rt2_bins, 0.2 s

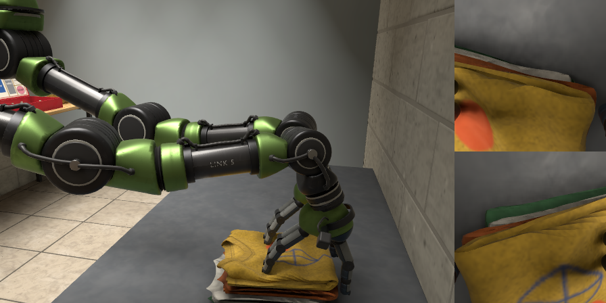R 780 -53 876, -21 5 -98, -97 7 22, 126, tips 0 -72 146, 12 72 147, -12 72 146. L 779 64 876, -21 -5 -98, 97 8 -21, 126, tips 0 72 146, 12 -71 147, -12 -71 147. Base. Camera 705 -676 1268, -11 96 -26, 99 12 1

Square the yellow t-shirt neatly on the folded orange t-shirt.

0 126 129 128 128 128 128 17 128 132 131 128 125 130 128 125 130 125 128 128 128 129 126 18 128 124 130 128 131 130 128 131 130 128 128 128
